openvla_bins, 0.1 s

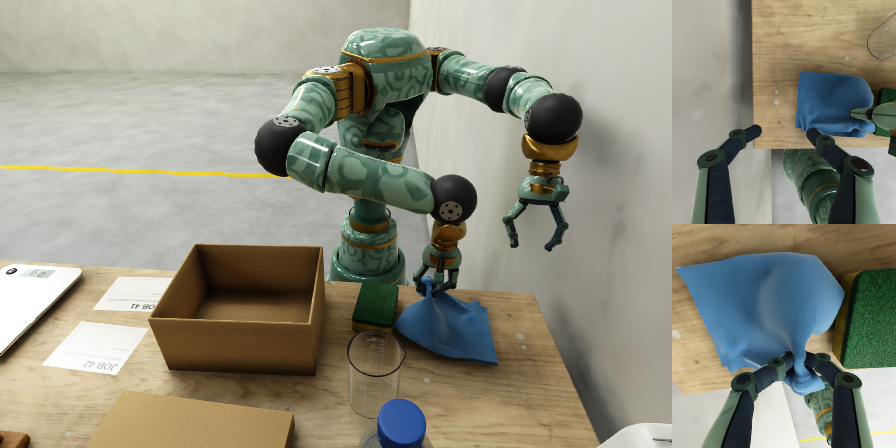R 160 111 608, 3 83 55, -97 -11 22, 0, tips 0 4 93, 0 15 95. L 282 28 548, -5 97 22, -98 -8 15, 35, tips 0 23 96, 0 -23 96. Camera 490, -2 -83 -55

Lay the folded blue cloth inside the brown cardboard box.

128 128 128 128 128 128 0 128 128 128 128 128 128 128 128 128 128 128 128 107 128 128 128 128 128 128
